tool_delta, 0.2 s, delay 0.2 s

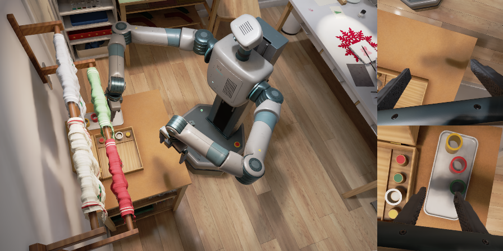R -263 1361 757, -24 97 -9, -33 0 94, 60. L 77 1237 510, 0 100 0, 68 0 -73, 128. Base. Camera 1448, 11 88 46, 99 -13 0

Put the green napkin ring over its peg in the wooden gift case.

R506544521500500500500 L500500500500500500500 B500500500
